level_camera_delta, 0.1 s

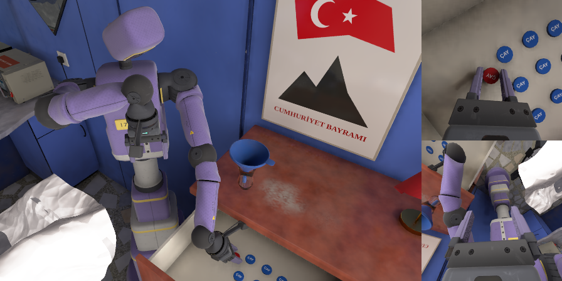R -151 483 542, 0 100 0, -99 0 -16, 68. L 76 859 499, 55 81 17, 30 0 -95, 31. Camera 873, 0 63 78, 100 0 0

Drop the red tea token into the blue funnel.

R500500500500500500500 L499491499500499499470
